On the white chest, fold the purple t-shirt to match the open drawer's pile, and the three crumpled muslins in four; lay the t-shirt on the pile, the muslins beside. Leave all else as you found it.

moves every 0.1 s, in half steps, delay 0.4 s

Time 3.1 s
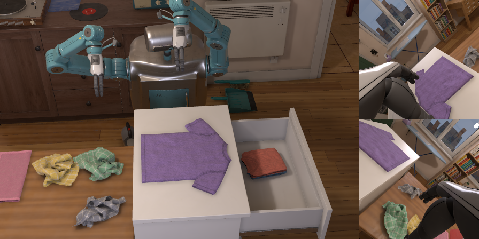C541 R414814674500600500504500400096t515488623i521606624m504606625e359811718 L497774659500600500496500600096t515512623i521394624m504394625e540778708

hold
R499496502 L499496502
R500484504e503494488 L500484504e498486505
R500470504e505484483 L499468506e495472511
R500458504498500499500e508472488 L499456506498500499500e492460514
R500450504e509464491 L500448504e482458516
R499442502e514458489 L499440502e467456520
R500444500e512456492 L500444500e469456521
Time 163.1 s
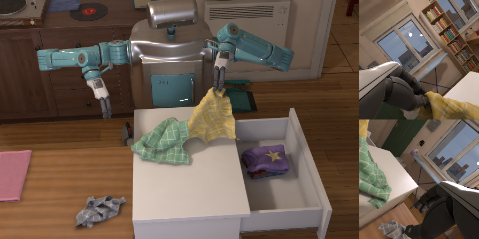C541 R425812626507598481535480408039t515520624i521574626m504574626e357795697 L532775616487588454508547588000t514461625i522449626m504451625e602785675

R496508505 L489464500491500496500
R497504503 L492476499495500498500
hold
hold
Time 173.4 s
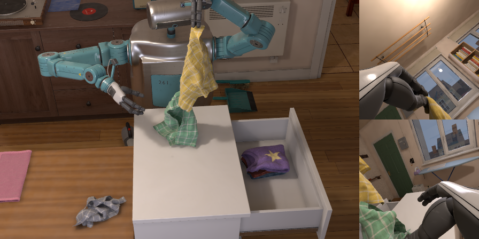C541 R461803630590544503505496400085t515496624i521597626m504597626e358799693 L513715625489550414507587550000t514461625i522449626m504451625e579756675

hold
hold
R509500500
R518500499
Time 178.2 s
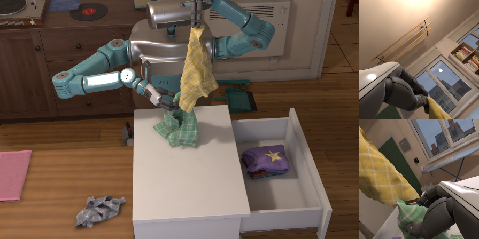C541 R496804632595531504505500400026t515524624i521570626m504561626e379805664 L513715625489550414507587550000t514461625i522449626m504451625e579756675

Rt500505500i500494500m500494500
Rt500505500m500495500
Rt500506500i500495500m500496500
Rt500506500i500494500
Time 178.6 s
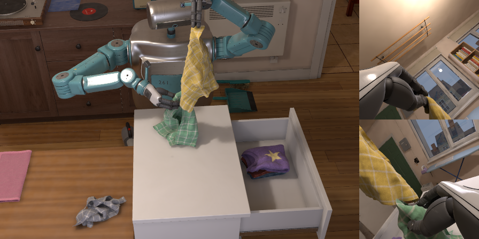C541 R496804632595531504505500400013t515530625i521561625m504553626e379805664 L513715625489550414507587550000t514461625i522449626m504451625e579756675

Rt500506500i500494500
Rt500507499i500494499
Rt500509499i500493498
Rt501512496i499492497m500496497
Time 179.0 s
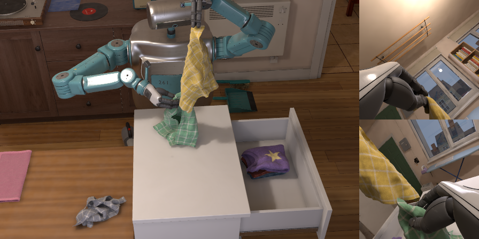C541 R496804632595531504505500400001t515535625i521555626m504547626e379805664 L513715625489550414507587550000t514461625i522449626m504451625e579756675

Rt502525490i498484493m501491494
Rt504537481i497476488m501486491
Rt505539479i498474486m501485491
hold
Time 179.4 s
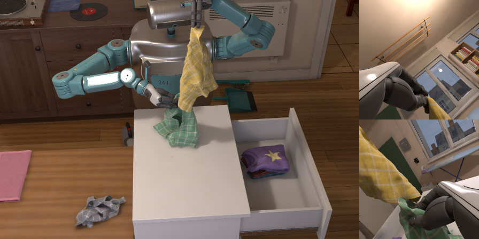C541 R496804632595531504505500400000t515537626i521552626m504549627e379805664 L513715625489550414507587550000t514461625i522449626m504451625e579756675

hold
hold
Lt503478492i498514494m501505498
Lt504467485i497521490m501509496
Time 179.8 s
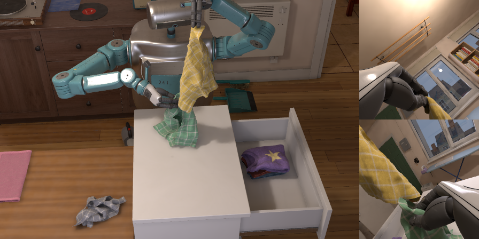C541 R496804632595531504505500400000t515537625i521551626m505549627e379805664 L513715625489550414507587550000t514461625i522449626m504451625e579756675

Lt505462480i496525487m501511494
Lt505462480
hold
hold
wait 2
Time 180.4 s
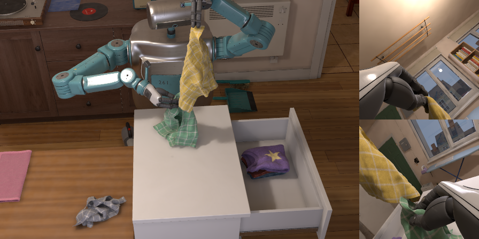C541 R496804632595531504505500400000t515538625i521551626m505549627e379805664 L513715625489550414507587550000t514460625i522450626m505451625e579756675

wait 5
R500504500
R497510501
R497512501
R497512501
hold
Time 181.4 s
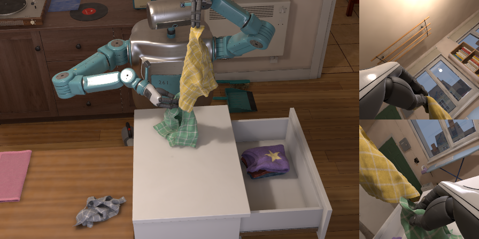C541 R496804632595531504505500400000t515538625i521551626m505549627e379805664 L513715625489550414507587550000t514460625i522450626m506451625e579756675

hold
hold
R500506500
R497510501
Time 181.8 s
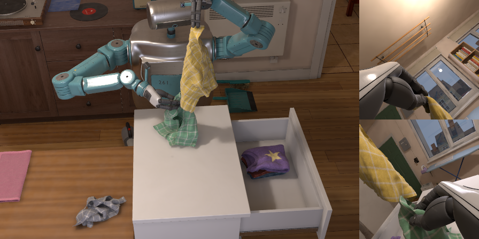C541 R496805632595531504505500400000t515538625i521551626m505549627e379807664 L513715625489550414507587550000t514460625i522450626m506451625e579756675

R497512501
R497512501
hold
hold
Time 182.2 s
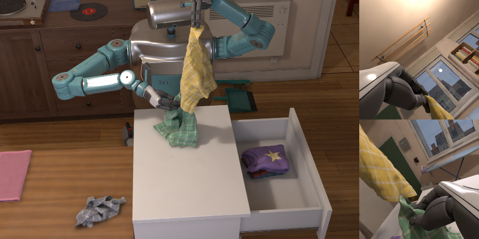C541 R496806632595531504505500400000t515538625i521551626m505549627e379807665 L513715625489550414507587550000t514460625i522450626m506451625e579756675

hold
R500506500
R497512501
R497514501
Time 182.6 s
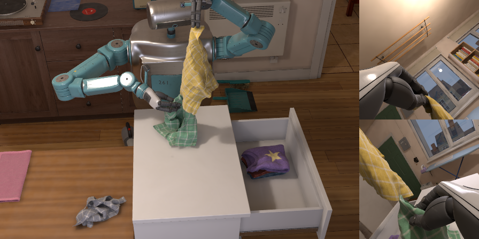C541 R495808632595531504505500400000t515538625i521551626m505549627e378809665 L513715625489550414507586550000t514460625i522450626m506451625e579756675

R497512501
Lt506462480
hold
R500502500 L500498500
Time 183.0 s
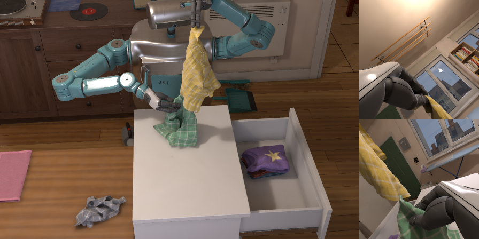C541 R495809632595531504505500400000t515538625i521551626m505549627e378809665 L513715625489550414507587550000t514460625i522450626m506451625e579756675

hold
hold
R499508502 Li496525487
R497512501
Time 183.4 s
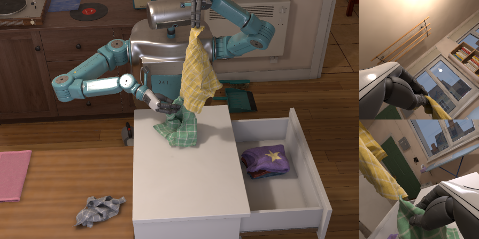C541 R495811632595531504505500400000t515538625i521551626m505549627e378810666 L513715625489550414507587550000t514460625i522450626m506451625e579756675

R497514501
R497514501
R499510502500500500500
R500506500
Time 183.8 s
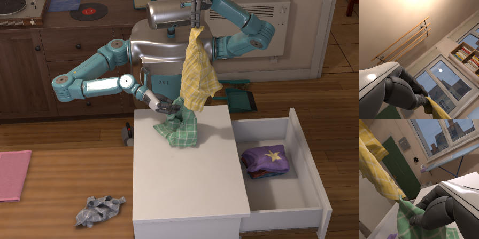C541 R494812633595531504505500400000t515538625i521551626m505549627e378811666 L513715625489550414507587550000t514460625i522451625m506451625e579756675

hold
hold
hold
R499508502
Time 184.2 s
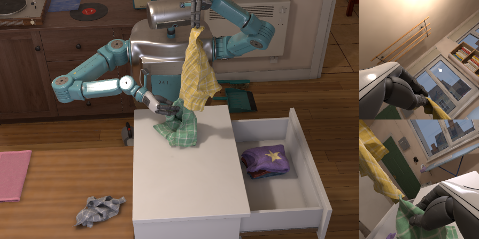C541 R494813633595531504505500400000t515538625i521551626m505549626e377812667 L513715625489550414507586550000t514461625i522451625m506451625e579756675

R497514501e497502503
R497516501e497504503
R497516501e498506504
Re498506504
hold
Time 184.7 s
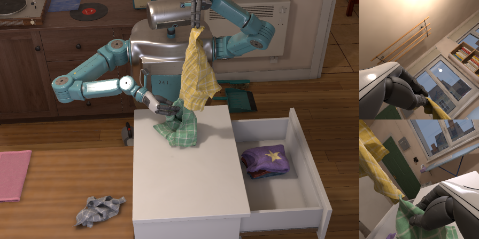C541 R494813633595531504505500400000t516538625i521551626m505549626e377813667 L513715625489550414507587550000t514460625i522451625m506451625e579756675

hold
hold
hold
R499510502
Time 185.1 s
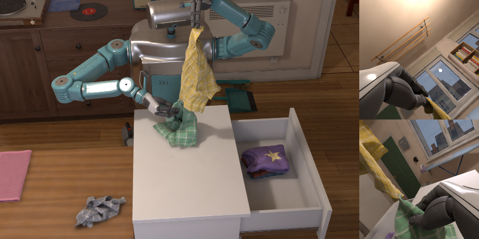C541 R494815633595531504505500400000t516538625i521551626m505548626e376813667 L512715625489550414507586550000t514461625i522451625m506451625e579756675

R497516501i497473486
R497518501
R497518501
R497514501
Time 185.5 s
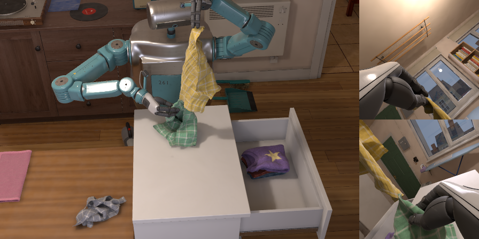C541 R494815633595531504505500400000t518538625i521552626m505546625e376813668 L513715625489550414507587550000t514460625i522451625m506451625e579756675

hold
Rm500492495
Rt500536481
hold
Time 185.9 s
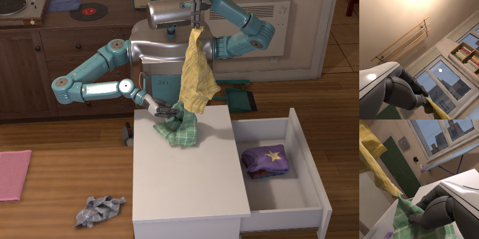C541 R493817633595531504505500400000t519539625i522553626m505544624e376815668 L512715625489550414507586550000t514461625i522451625m506451625e579756675

R500510500
R498514499
R497518501m500499499
R497520501
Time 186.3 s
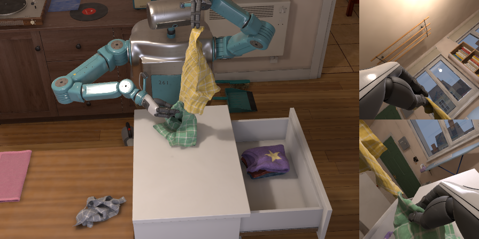C541 R493818633595531504505500400000t521542624i522555627m505538620e376815668 L513715625489550414507587550000t514461625i522451625m506451625e579756675

R497520501
hold
hold
hold
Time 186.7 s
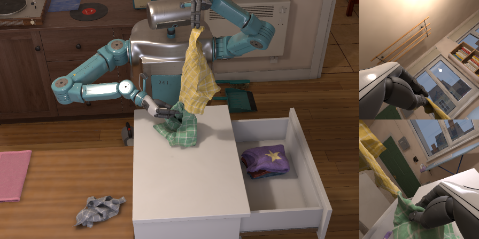C541 R493819633595530504505499400000t521543624i522555627m505536619e376816669 L512716625489550414507586550000t514461625i522452625m506451625e579756675

R497516501
R497522501
R497524501
R496524500
hold
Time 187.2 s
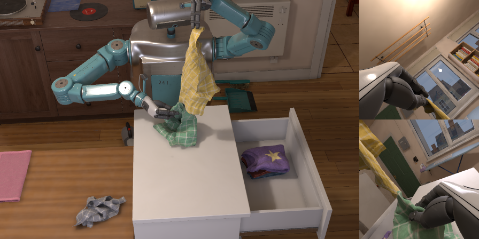C541 R493820633595530504505499400000t521543624i522555627m505536619e376817669 L512716625489550414507586550000t513461625i522452625m506451625e579756675

hold
hold
hold
hold
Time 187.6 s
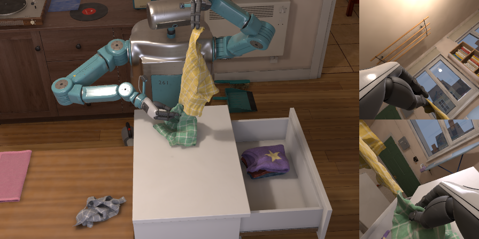C541 R492822634595530504505499400000t521544624i522555627m505536619e375818670 L512716625489550414507586550000t513461625i522453624m506451625e579756675

hold
hold
hold
hold
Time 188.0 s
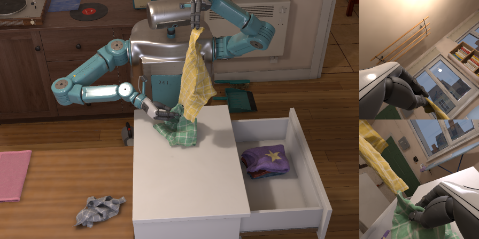C541 R492822634595530504505499400000t521544624i522555627m505536619e375818670 L512716625489550414507586550000t513461625i522453624m506451625e579757675

hold
hold
hold
hold
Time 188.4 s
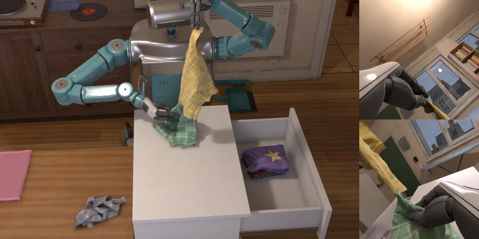C541 R492822634595530504505499400000t521544624i522555627m505536619e375818670 L512716625489551414507586550000t513461625i522453624m506451625e579757675

hold
hold
hold
hold
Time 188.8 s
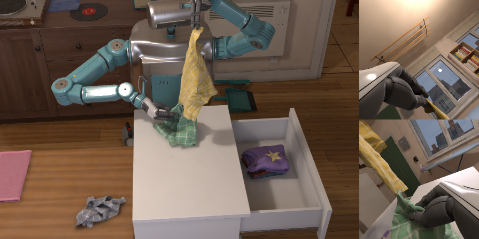C541 R492822634595530504505499400000t521544624i522555627m505536619e375818670 L512716625489551414507586550000t513461625i522453624m506451625e579757675

hold
hold
hold
hold
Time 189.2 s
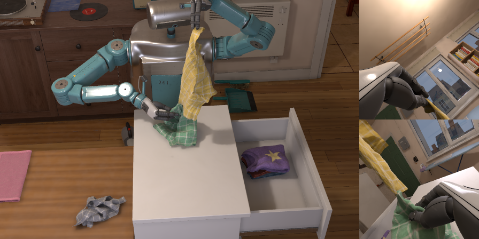C541 R492822634595530504505499400000t521544624i522555627m505536619e375818670 L512716625489551414507586550000t513461625i522453624m506451625e579757675

hold
hold
hold
hold
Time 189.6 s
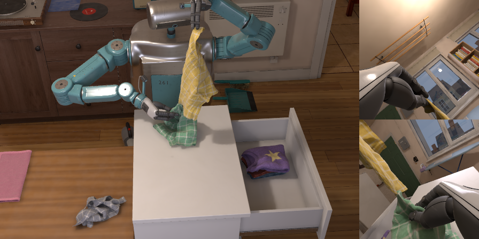C541 R492822634595530504505499400000t521544624i522555627m505536619e375818670 L512716625489551414507586550000t513461625i522453624m506451625e579757675

hold
hold
hold
hold
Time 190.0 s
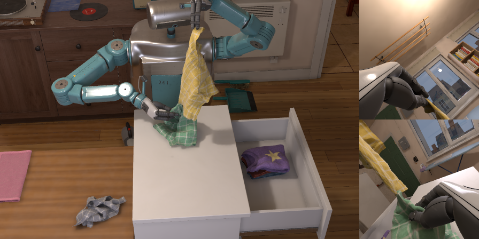C541 R492822634595530504505499400000t521544624i522555627m505536619e375818670 L512716625489551414507586550000t513461625i522453624m506451625e579757675

hold
hold
hold
L504480502
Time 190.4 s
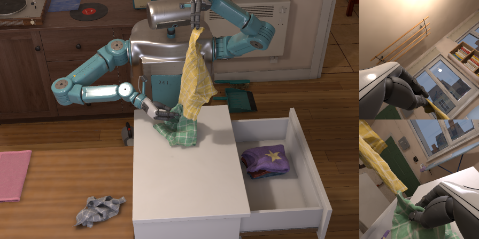C541 R492822634595530504505499400000t521544624i522555627m505536619e375818670 L512716625489551414507586550000t513461625i522453624m506451625e579757675

L506472501
L505476502
L505482504
R498518499 L503486503
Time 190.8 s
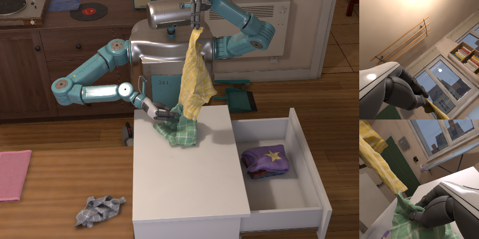C541 R492822634595530504505499400000t521544624i522555627m505536619e375818670 L512716625489551414507586550000t513461625i522453624m506451625e579757675

hold
hold
L505478504
L505470502
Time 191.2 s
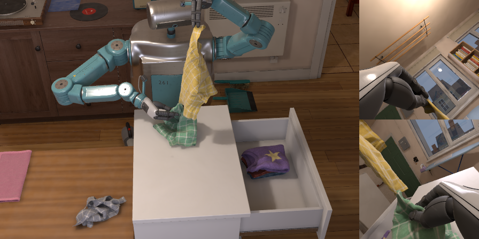C541 R492821634595530504505499400000t522544624i522556627m505536619e375818670 L513714624489551415507586550000t512461625i522454624m506451625e578756675

L505472502
L505478504
hold
hold
